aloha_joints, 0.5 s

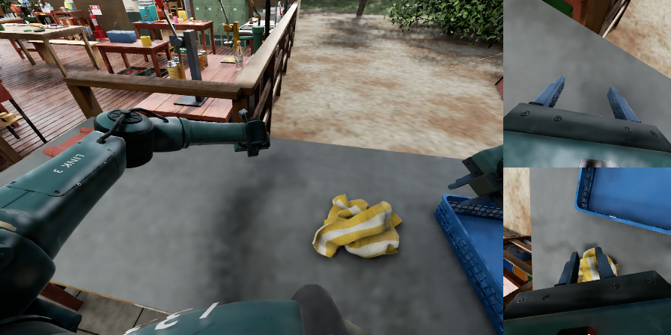R joints 53 62 -43 107 -119 87 95, 518 -351 966, 44 -3 -90, -79 -49 -37, 30. L joints 82 19 -105 62 -135 60 -93, 699 188 860, 64 27 -72, 40 -92 1, 80. Torso joints 377. Base. Head 15 42. Camera 110 21 1312, 72 19 -67, 26 -97 0
[1.437, 0.335, -1.834, 1.078, -2.352, 1.046, -1.620, 0.73, 0.922, 1.090, -0.751, 1.871, -2.074, 1.513, 1.658, 0.27, 0.377, 0.000, 0.000, 0.000, 0.261, 0.733]

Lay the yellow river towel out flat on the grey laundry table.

[1.436, 0.334, -1.834, 1.075, -2.351, 1.044, -1.622, 0.73, 0.923, 1.088, -0.752, 1.869, -2.075, 1.514, 1.658, 0.27, 0.377, 0.010, -0.047, 0.028, 0.261, 0.733]
